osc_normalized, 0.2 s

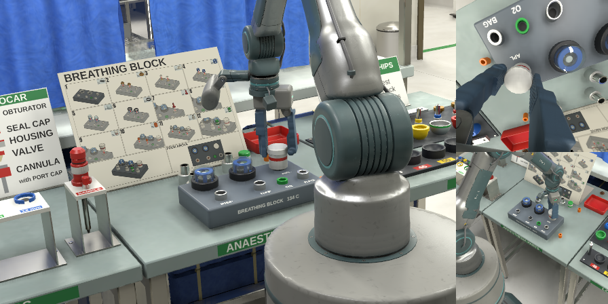R 550 -56 91, -1 1 -100, 52 85 0, 46. Base. Camera -941 559 673, 89 -31 -34, -35 -93 -6

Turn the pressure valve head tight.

[0.040, -0.047, -0.001, 0.000, 0.008, -0.666, 0.07, 0.000, 0.000, 0.000]
